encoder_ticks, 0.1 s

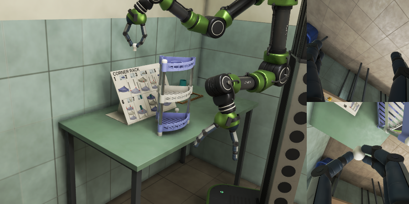R joints -36 48 72 -18 -82 -156, 658 159 452, 4 0 -100, -99 -16 -4, 14, tips 0 -16 145, 12 15 146, -12 15 146. L joints 50 -15 110 -27 -105 -44, 243 488 148, 22 24 -94, -97 -8 -25, 126, tips 0 75 145, 12 -74 147, -12 -74 147. Torso joints 734. Base. Camera 272 1467 660, 20 -92 -34, -97 -23 5
1633,2595,2868,1840,1116,269,14,0,-16,145,12,15,146,-12,15,146,2621,1877,3300,1745,853,1545,126,0,75,145,12,-74,147,-12,-74,147,734,0,0,2048

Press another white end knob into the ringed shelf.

1633,2597,2863,1839,1119,270,0,0,6,134,12,-3,138,-12,-8,136,2621,1879,3297,1745,853,1545,126,0,75,145,12,-74,147,-12,-74,147,734,-28,-50,2048
